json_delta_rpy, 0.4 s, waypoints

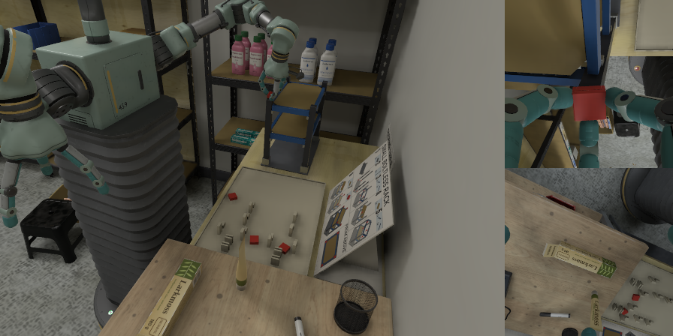R 308 -438 418, 0 0 -100, 0 100 0, 142, tips 0 -82 147, 71 41 147, -71 41 147. L 423 388 332, -22 20 -96, 48 -83 -28, 26, tips 0 23 146, 20 -11 146, -14 -8 144. Base. Camera 798 -715 781, -31 77 -57, 92 39 3

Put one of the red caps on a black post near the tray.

{"right": {"position": {"x": -0.1, "y": -0.1, "z": 0.0}, "rotation": {"roll": 0.0, "pitch": -0.1, "yaw": 0.0}, "thumb": {"thumb_x": 0.0, "thumb_y": 0.1, "thumb_z": 0.0}, "middle": {"middle_x": 0.1, "middle_y": 0.0, "middle_z": 0.0}}, "left": {"position": {"x": -1.6, "y": 0.1, "z": -2.9}, "rotation": {"roll": -0.9, "pitch": 0.5, "yaw": -0.5}, "grip": 0.08, "thumb": {"thumb_x": 0.0, "thumb_y": -7.3, "thumb_z": -2.9}, "index": {"index_x": -6.7, "index_y": 9.4, "index_z": -4.1}, "middle": {"middle_x": 0.2, "middle_y": 0.9, "middle_z": -0.1}}, "base": {"forward": -0.1, "left": -0.3, "turn_left": 0.0}}
